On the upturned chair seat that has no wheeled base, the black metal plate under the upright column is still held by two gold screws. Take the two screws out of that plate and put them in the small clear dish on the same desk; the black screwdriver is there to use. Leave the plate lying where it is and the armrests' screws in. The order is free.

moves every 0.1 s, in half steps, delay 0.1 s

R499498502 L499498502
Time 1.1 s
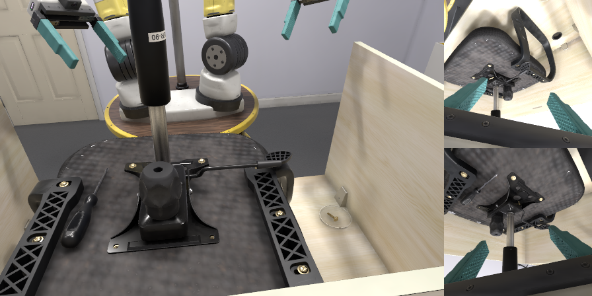C534 R438548398561563452547521586110e400484517 L548544431465566434571473435110e496478514

R499502502499500502500
R497510501497496508500
R494522498495490520500
R488534492492482533500
R484546486488474545500
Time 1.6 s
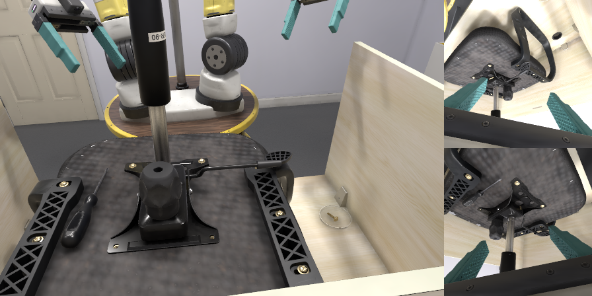C534 R437552398556568453540527588110e400484515 L548544431465566434571473435110e496478514

R479552482485466554500
R473554475482458562500
R469550468480450567500
R472544458479444571500
R478536450478438573500
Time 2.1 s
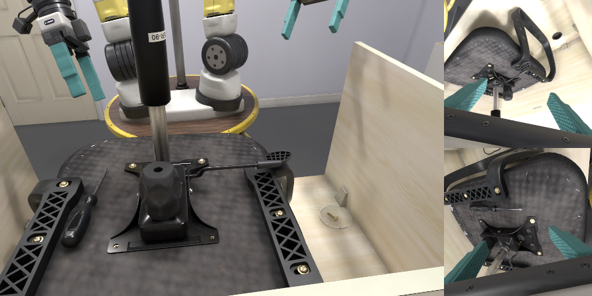C534 R431566390530586458482548586110e403480504 L548544431465566434571473435110e496478514

R484528443479434571500
R492518438478430567500
R506510436478430562500
R518506438480434557500
R526504444483440549500
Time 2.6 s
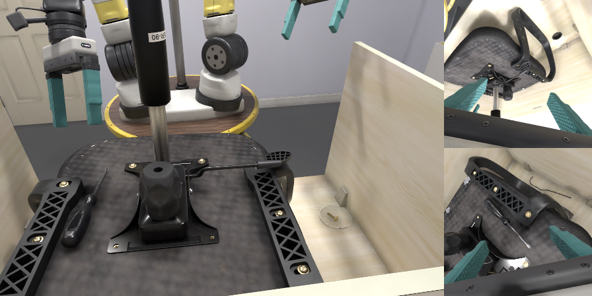C534 R430572373503587450413527541110e407478487 L548544431465566434571473435110e496478514

R529502453486446540500
R528500463489456532500
R524498475490468522500 L499500504
R515500486493480513500
R506498496498492506500
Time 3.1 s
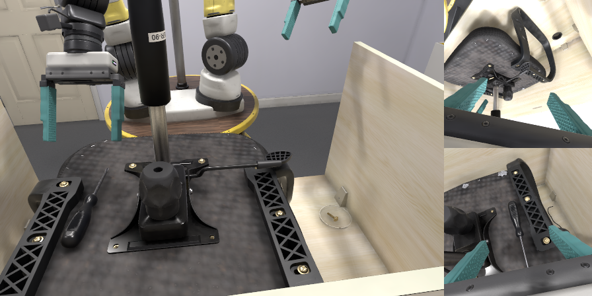C534 R437573362500581442400499499110e411479477 L548545431465566434571473435110e496478514

R500498500
hold
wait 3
R499498504
R498498506
hold
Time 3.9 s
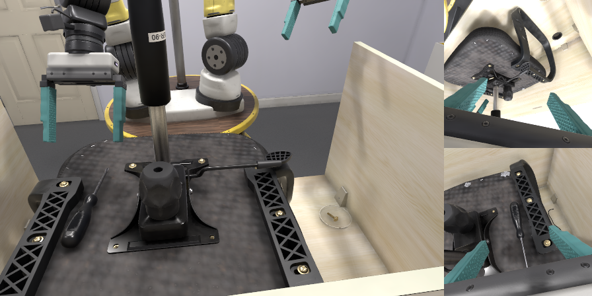C534 R437573362500581441400497497110e411479476 L548544431465566434571473435110e496478514

hold
R499506502498500499460
R499516502500500500460
R497526501500500500460
R498534499
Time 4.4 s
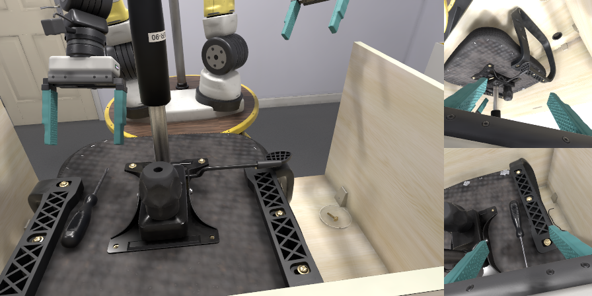C534 R437575362500581441400497497110e411479476 L548544431465566434571473435110e496478514

R497540501500500500460
R499544502500500500460
R500546500500498500460
R498544499498500499464
R496544499
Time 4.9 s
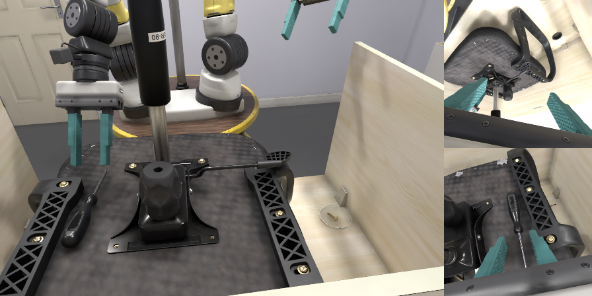C534 R437587362500581441400497497032e412480469 L548544431465566434571473435110e496478514

R497542497500500500500
R499542496e505510462
R499536496
R499528497
R500520500
